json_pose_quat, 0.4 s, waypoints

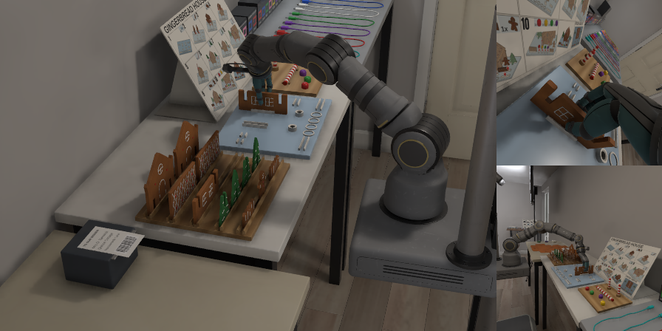R 503 -378 893, -1 -1 -100, -7 -100 1, 15, tips 13 25 104, 18 53 105, 3 53 105. Base. Camera 52 1358 1734, 24 -83 -51, -96 -26 -2
{"arm": {"position": [0.503, -0.378, 0.893], "rotation": [0.004, 0.999, -0.034, -0.003], "gripper": 0.015, "thumb": [0.013, 0.025, 0.104], "index": [0.018, 0.053, 0.105], "middle": [0.003, 0.053, 0.105]}, "base": [0.000, 0.000, 0.000]}

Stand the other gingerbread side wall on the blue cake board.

{"arm": {"position": [0.503, -0.378, 0.910], "gripper": 0.020, "thumb": [0.013, 0.023, 0.104], "index": [0.018, 0.056, 0.105], "middle": [0.004, 0.056, 0.105]}}
